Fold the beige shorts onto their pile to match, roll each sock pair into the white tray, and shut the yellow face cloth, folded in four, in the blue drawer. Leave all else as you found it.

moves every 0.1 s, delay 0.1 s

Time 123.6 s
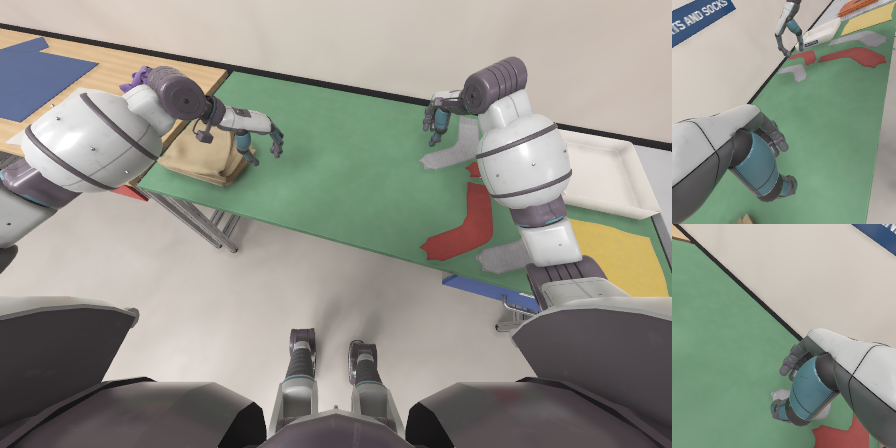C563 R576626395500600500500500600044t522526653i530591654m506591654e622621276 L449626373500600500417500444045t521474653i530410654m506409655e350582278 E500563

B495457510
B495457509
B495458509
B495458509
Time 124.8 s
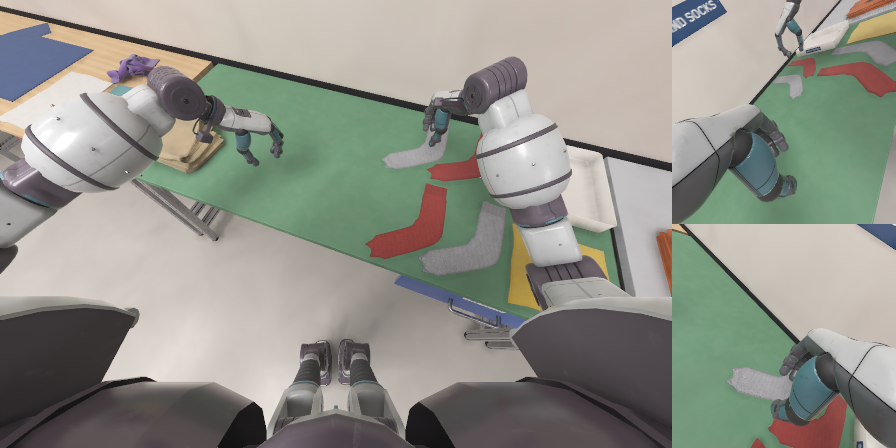C563 R576626395500600500500500600044t522526653i530591654m506591654e622621276 L448626373500600500417500444045t521474653i530410654m506409655e350582278 E500563

B495461508
B495462508
B496463508
B496463508
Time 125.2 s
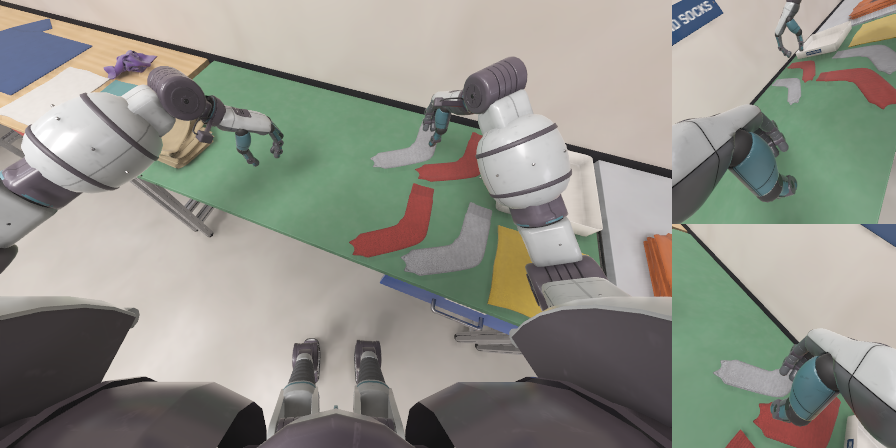C563 R576626395500600500500500600044t522526653i530591654m506591654e622621276 L448626373500600499417500444045t521474653i530410654m506409655e350582278 E500563

B496463508
B495464508
B496465507
B496466507
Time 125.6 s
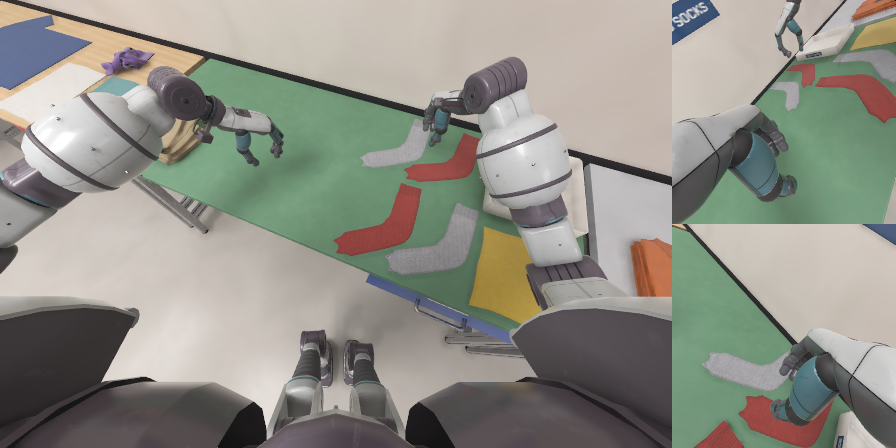C563 R576626395500600500500500600044t522526653i530591654m506591654e622621276 L448626373500600500417500444045t521474653i530410654m506409655e350582278 E500563

B496467507
B496468507
B496468507
B496469507
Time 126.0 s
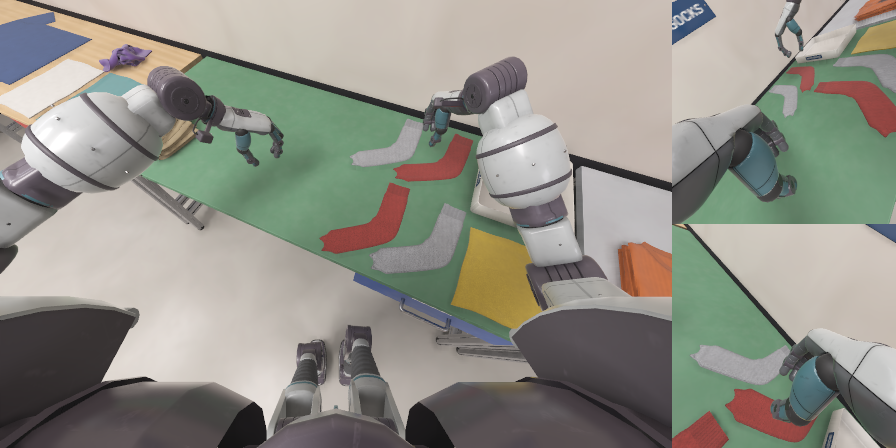C563 R576626395500600500500500600044t522526653i530591654m506591654e622621276 L448626373500600500417500444045t521474653i530410654m506409655e350582278 E500563

R500500500 B496470506
B497471506
B497471506
B497472506
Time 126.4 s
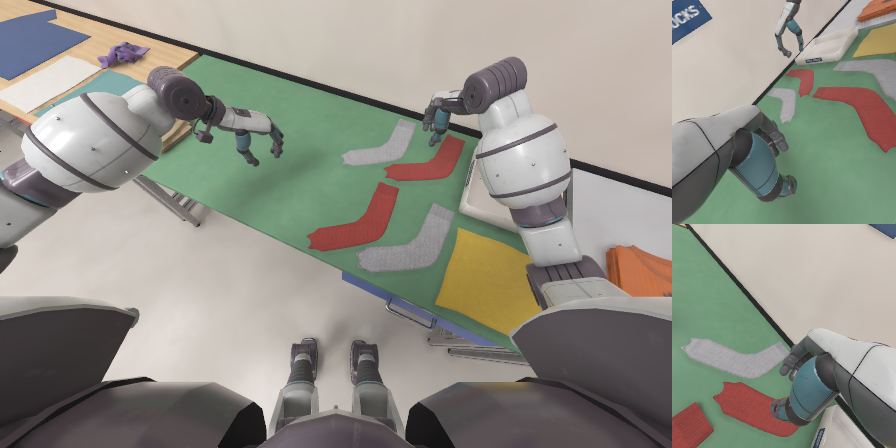C563 R576626395500600500500500600044t522526653i530591654m506591654e622621276 L448626374500600500417500444045t521474653i530410654m506409655e349582278 E500563

B497473506
B497474506
B497475505
B497476505
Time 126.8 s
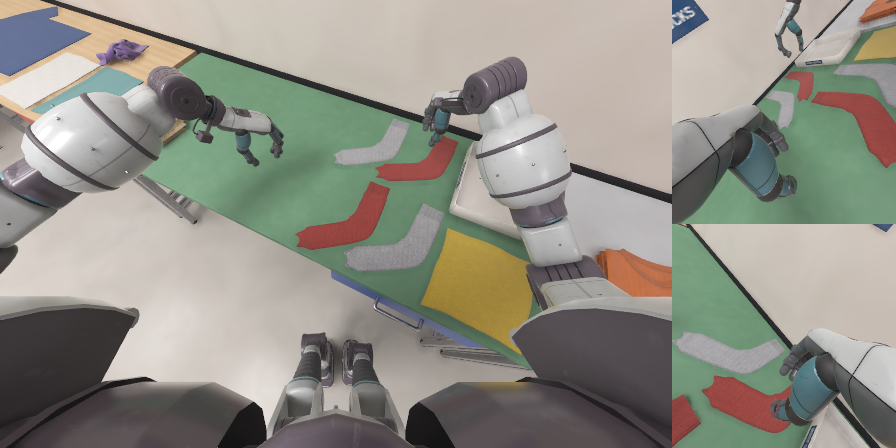C563 R576626395500600500500500600044t522526653i530591654m506591654e622621276 L448626373500600500417500444045t521474653i530410654m506409655e349582278 E500563

B497477505
B497478505
B497479504
B497480504
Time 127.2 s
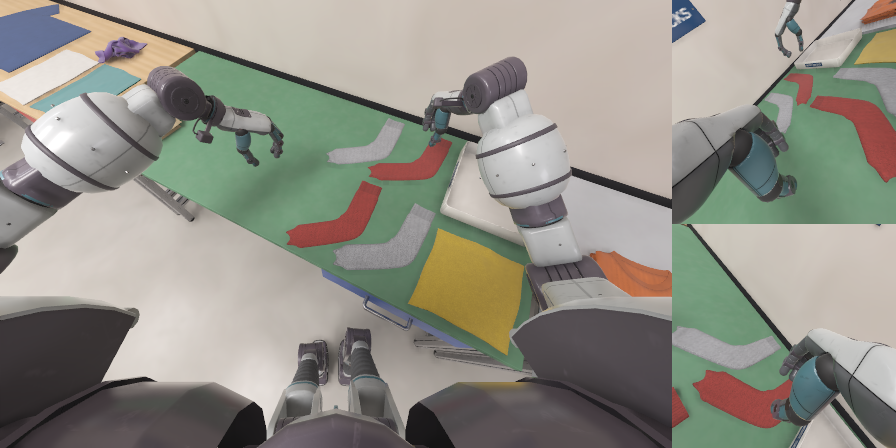C563 R576626395500600500500500600044t522526653i530591654m506591654e622621276 L448626373500600500417500444045t521474653i530410654m506409655e350582278 E500563

B498481504
B498482504
B498483504
B498485503
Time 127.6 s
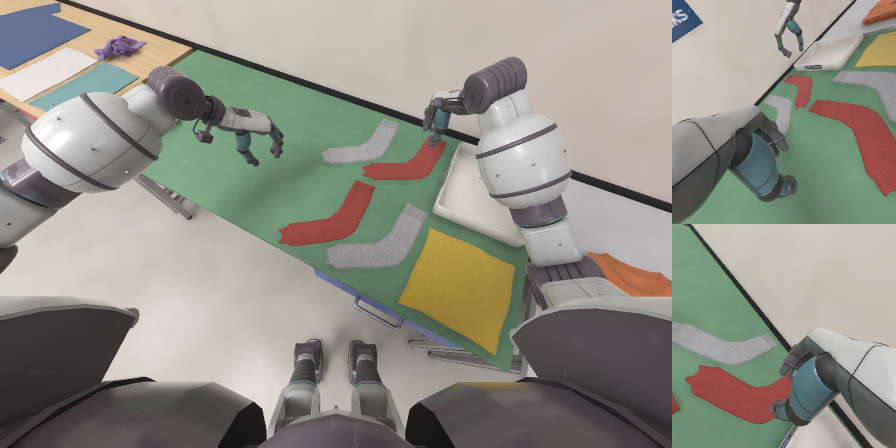C563 R576626395500600500500500600044t522526653i530591654m506591654e622621276 L448626374500600500417500444045t521474653i530410654m506409655e350582278 E500563

B498486503
B498486503
B499487503
B499489502
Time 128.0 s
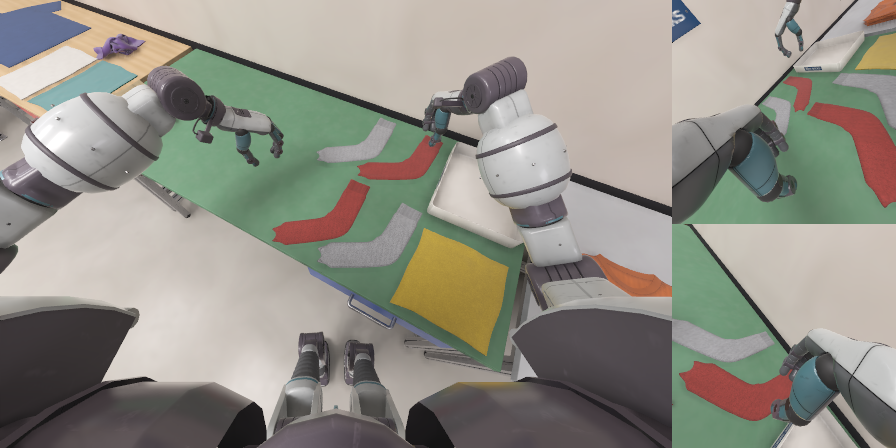C563 R576626395500600500500500600044t522526653i530591654m506591654e622621276 L448626373500600500417500444045t521474653i530410654m506409655e350582278 E500563

B499490502
B499491502
B499492502
B499493501
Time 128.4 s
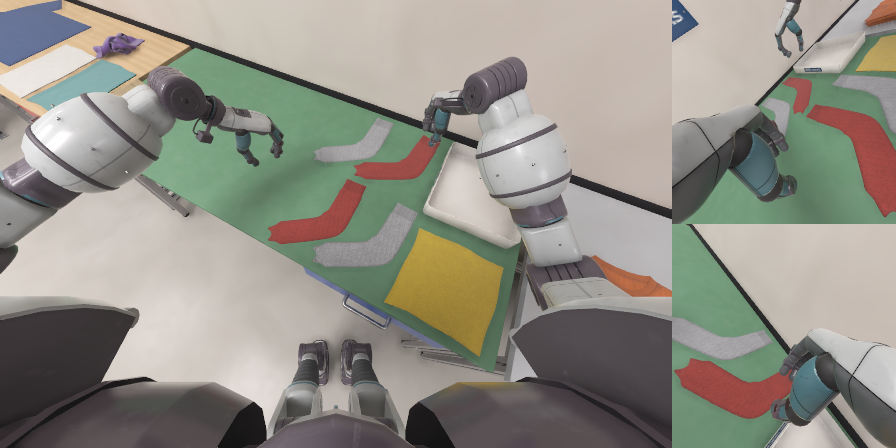C563 R576626395500600500500500600044t522526653i530591654m506591654e622621276 L448626373500600500417500444045t521474653i530410654m506409655e350582278 E500563

B499494501
B499495501
hold
B500498501
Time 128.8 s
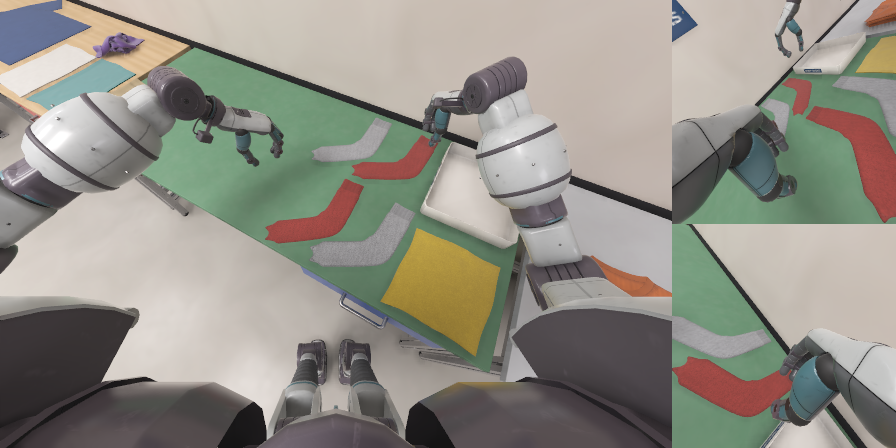C563 R576626395500600500500500600044t522526653i530591654m506591654e622621276 L448626373500600500417500444045t521474653i530410654m506409655e349582278 E500563

hold
hold
hold
R503500506500502500500t500503500i500498500m500498500 L510500504500502500500t500497500i500501500m500503500
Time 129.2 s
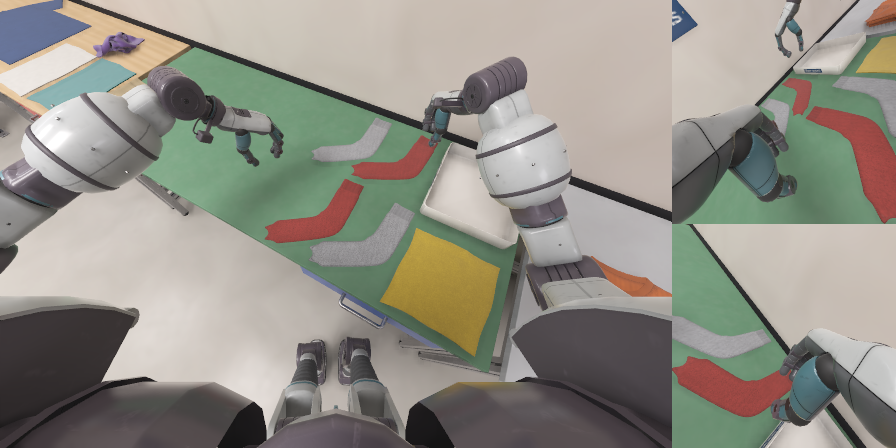C563 R576626395500600500500500600044t522526653i530591654m506591654e622621276 L448626373500600500417500444045t521474653i530410654m506409655e350582278 E500563

R506500511500503500500t500501500i500501500m500501500 L520500508500503500500t500496500i500504500m500504500
R508501516500504500500t500509499i500495500m500498500 L528501511500504500500
R509503518500505500500t500501500i500499500m500499500 L530502512500505500500t500493499i500503500
R509504519500505500500m500499500 L533502513500506500500t500499500i501500500
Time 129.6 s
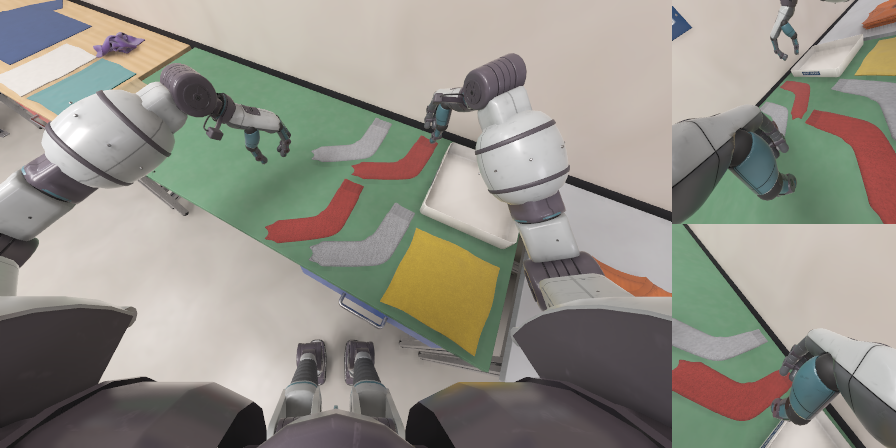C563 R578626399500600500504500600041t522529653i530589654m506590654e621620279 L455626376500600499415500447038t522471653i529413654m506413655e354585284 E500563

R509504519500506500500t501510498i500493499m500496499 L534503513500506500500t500497500i500502500m500502500
R509505520500506500500t500499500i500499500m500499500 L536504513501507500500t500502500i500500501m500501500
R510507520501507500500t499500500i500499500 L537506514501507500500t500502500
R511508520501507499500t499495501i500502501m500499501 L538507514501507500500
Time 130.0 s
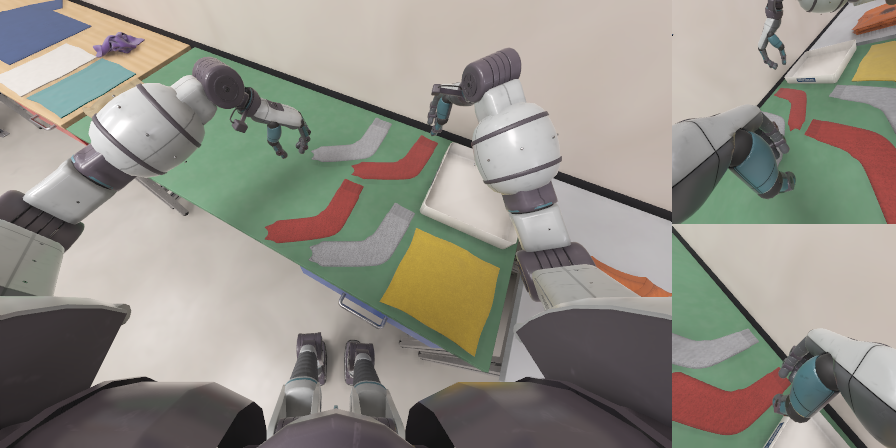C563 R582628407499600499512501599030t522535652i530584654m506587654e618619284 L469628381500600499411500455034t522468653i530414655m506414655e365590295 E500563

R510510520500507499500 L538508514500507500500i500500499
R509511520500508500500m500499500 L538509514500508500500
R509513520501508500500 L537511514501508500500
R510515518501508500500 L536514513501508500500e531505522
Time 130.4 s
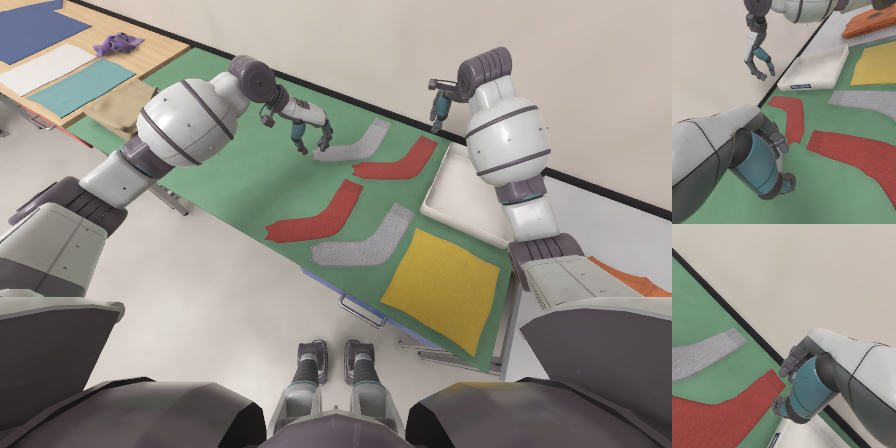C563 R586632415500600499523501597035t521530653i530586655m506586655e614619289 L485631387500600499406500465036t521470653i530414654m506414655e379594306 E500563

R509516517501508499500 L535514512501508500500
R508517517501508499500 L535514512501509500500
R508519516501508500500 L534517511500509500500
R507520514500508500500 L531519511500508500500
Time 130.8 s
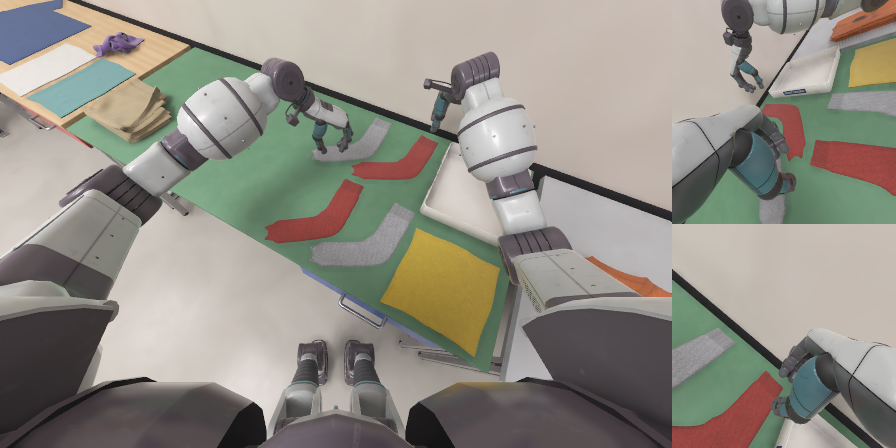C563 R590639423500600500534500594036t521530653i530586655m506586654e609619293 L500637393500600500403500476036t521470653i530414654m506414655e392597314 E500563

R507520513500508499500 L529519511501507499500
R506520511501507499500 L528520509501508499500
R504521510501507500500 L526521508501508500500
R504522508501507500500 L525521507501507500500
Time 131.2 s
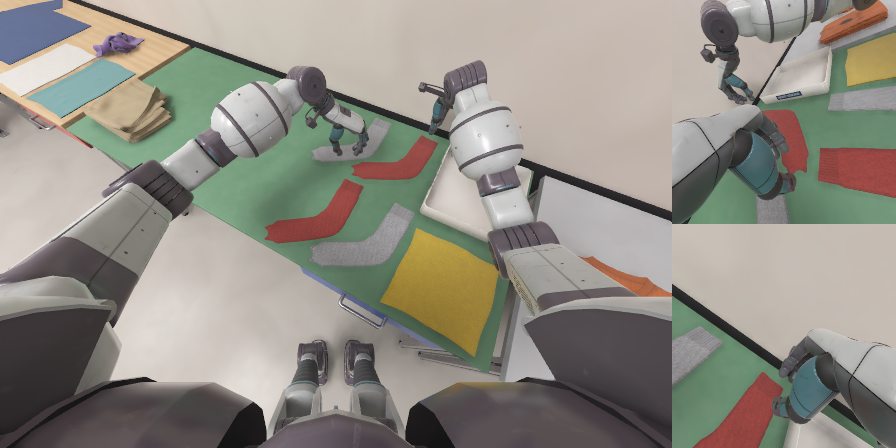C563 R593647428500600499544501590036t521530653i530586655m506586654e605620295 L513645397500600500401500488036t521470653i530414654m506414655e406599320 E500563

R504521508500507499500 L523521507500507500500
R503521506500507499500 L521520506500507500500
R503519506501506500500 L518520506501506500500
R503521504 L516522505501504500500
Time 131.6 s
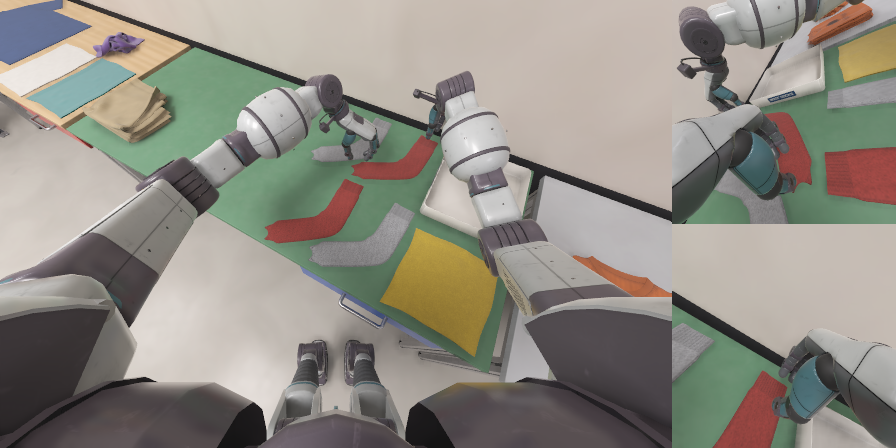C563 R594656432500600499553501585036t521530653i530586655m506586654e600621297 L522654400500600499400500499036t521470653i530414654m506414655e419601324 E500563

R502523503 L514524504
R501524502500500499500 L512526503500501500500
R501522502e498501499 L509527502e514505499
R500516501 L505520501
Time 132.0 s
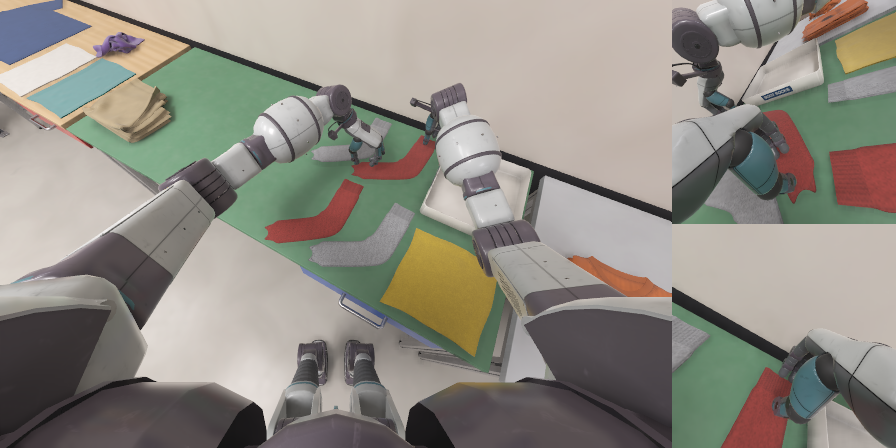C563 R596665433500600500556500583036t521530653i530586655m506586654e598622298 L528664402500600499400500503036t521470653i530414654m506414655e428603324 E500563

R501509500 L501510501501500500500
R500506500 L500505500
R500507499 L500506499
R500507500 L500506500
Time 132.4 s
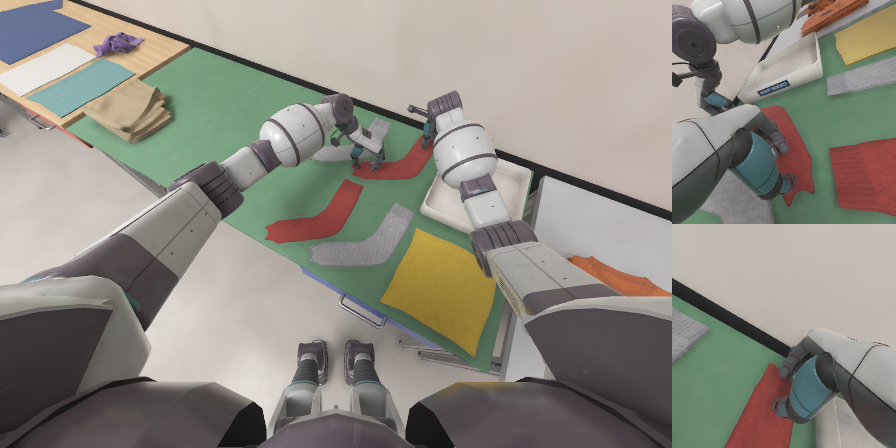C563 R596670434500600500556500583036t521530653i530586655m506586654e597622297 L530670402500600500400500503036t521470653i530414654m506414655e430604324 E500563

R500506500 L500505501
hold
R500501500
Lm499499500
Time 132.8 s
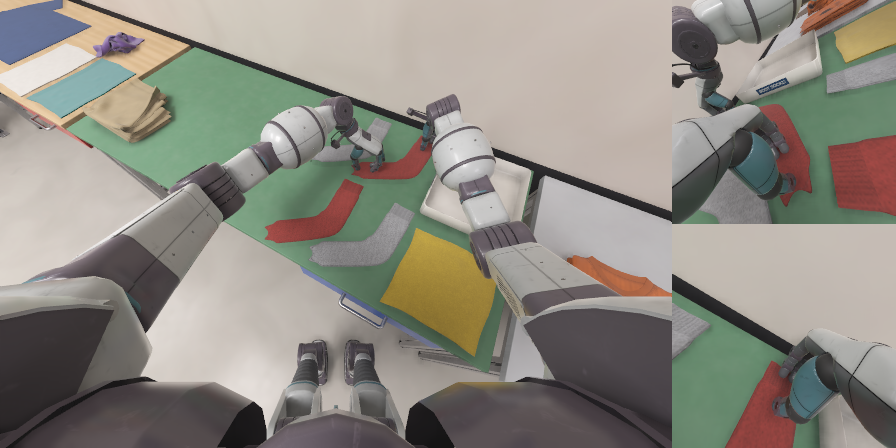C563 R596672434500600500556500583036t521530653i530586655m506586654e597623297 L530672402500600500400500503036t521470653i530414654m506414654e431605324 E500563

Li500500501
Rt500501500i500497499m500499500 L500501500t500499500m500501500
R499501499t500503500i500496499 L501501500t500497500i500503500m500503500
R499501498t501514497i500490498m500496499 L502502500t501488498i500507498m500504499
R499501498t502525493i500484496m500492498 L503502500t502476494i500515496m500508498
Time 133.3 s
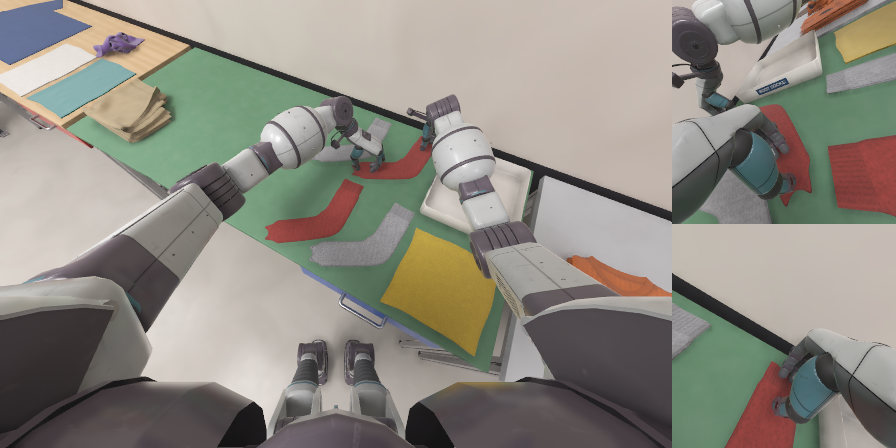C563 R596672434500600500556500583033t521531653i530584654m506586654e597623297 L530672402500600500400500503034t521469653i530415655m506415654e431605324 E500563

R499501498t503530490i500481494m500489497 L503501500t503468489i500520493m501510496
R498500498t503522492i500485495m500491497 L504500500i500516495m501509497
R498499498t502513495i500490496m500493498 L504500500t501487495i500510497m500507498
R498499498t502510497i499490497m500495499 L503500500
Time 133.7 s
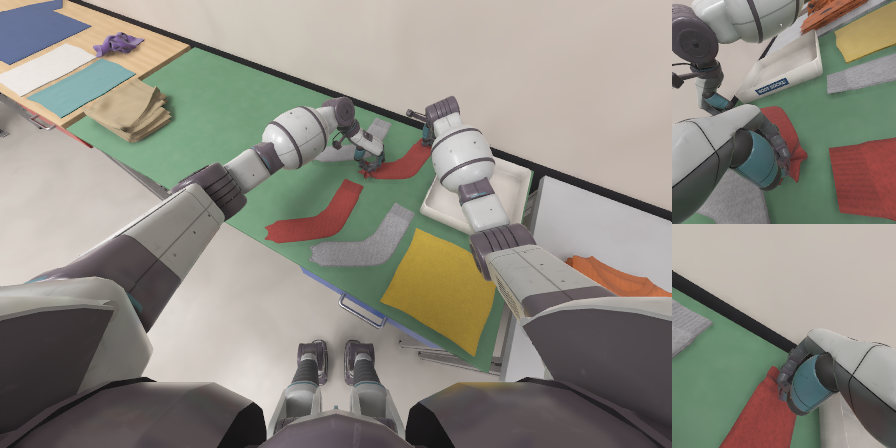C563 R595673432500600500556500583000t523557646i530568650m506575651e597624296 L531672402500600500400500503000t523443646i530430650m506426651e432605324 E500563

R498500497i499489497m500496500 L503500500t502489496i499511497m500504500
R498501497t502512496i499486496m500496500 L503500500t502488495i499513496m500504500
R498501497t503513495i500484495m500496500 L504501500t502487495i499514496m500504500
R499501497t504515494i500483493m500496499 L504501500t503486495i500515495m500504500
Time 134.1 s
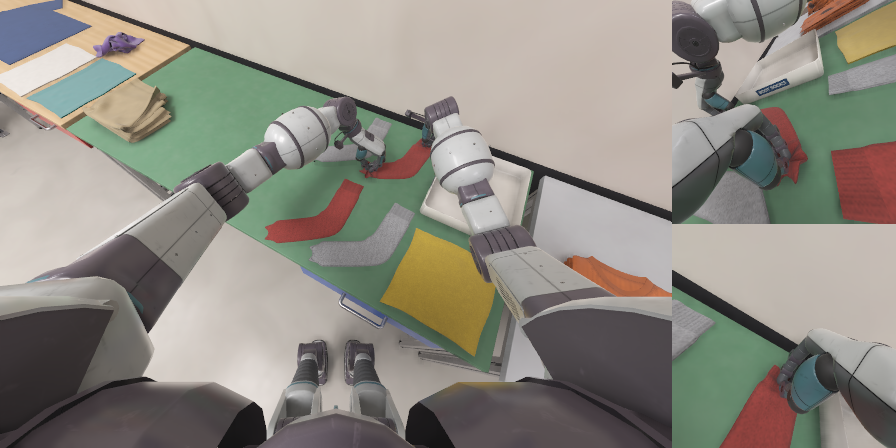C563 R594673431500600500556500583000t521558647i529569652m506569651e597624295 L533672402500600500400500503000t522443647i529430652m506431650e433605324 E500563

R499501497t504516493i500482493m500495499 L503501500t503485494i500515494m500504499
L502501500t503483493i500516494m500505499
Rt504516493i498482493
Rt503517493m501496499 Li499517493m500504499
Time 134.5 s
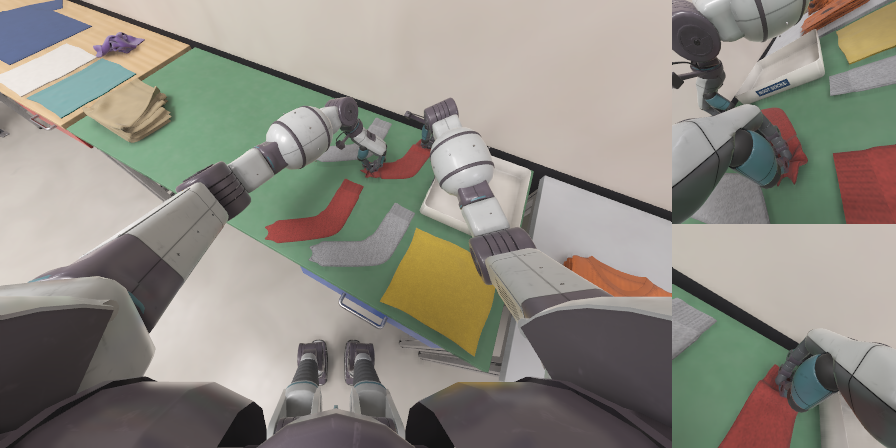C563 R594673430500600500556500583000t522558648i532567653m506566651e597625294 L534672402500600500400500503000t522442648i530431653m506435651e434605324 E500563

Rt503518492i498482492 Lt503482492i498517493m501504499
Ri499481492m500496499 Li498518493
Rt504519492i498480492 Lt503481492
Rm500495498 Li499519492m500504498
